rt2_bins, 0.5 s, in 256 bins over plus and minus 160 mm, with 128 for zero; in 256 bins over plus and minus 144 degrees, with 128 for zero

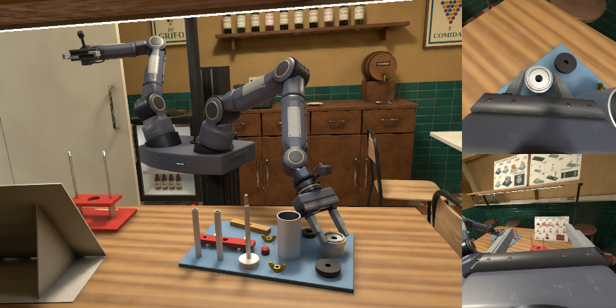R 271 -354 560, 70 71 -7, 71 -71 -3, 110. L 374 742 58, 36 62 -70, 87 -50 0, 58. Base. Camera 1171 990 491, -80 -55 -25, -55 83 -5

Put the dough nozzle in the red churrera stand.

0 128 128 128 128 128 128 0 128 128 139 128 128 128 145 128 128 128
